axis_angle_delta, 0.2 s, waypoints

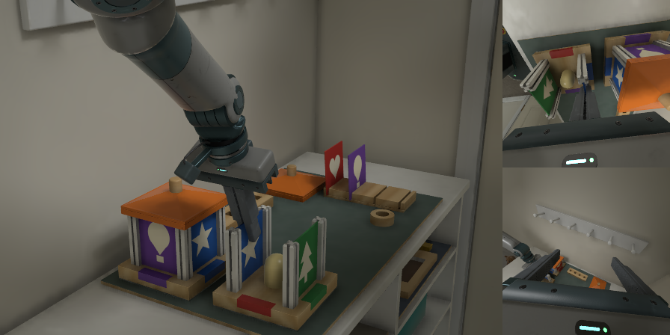R 550 -36 623, 65 57 -50, 66 -75 0, 128. L 490 308 113, 15 -35 -93, 92 40 0, 2. Camera -307 895 577, 76 -56 -34, -60 -80 -1

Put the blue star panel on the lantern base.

right position: 0.0 0.0 0.0; rotation: 0.79 -0.60 -0.06 0.1
left position: 0.0 0.0 -0.1; gripper: 2.6
